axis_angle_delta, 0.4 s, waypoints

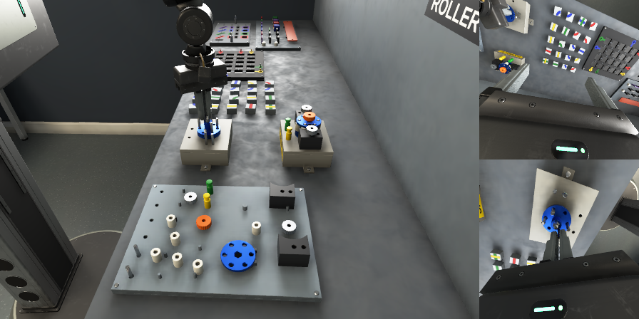R 504 15 77, 0 0 -100, -91 -42 0, 5. L 590 229 332, 0 0 -100, 0 100 0, 110. Base. Camera 573 -646 449, 2 79 -62, 100 -3 -2

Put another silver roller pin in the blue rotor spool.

right position: 0.0 0.0 0.0; rotation: 0.47 -0.86 -0.19 0.1; gripper: 2.0
base: 0.0 0.0 0.0
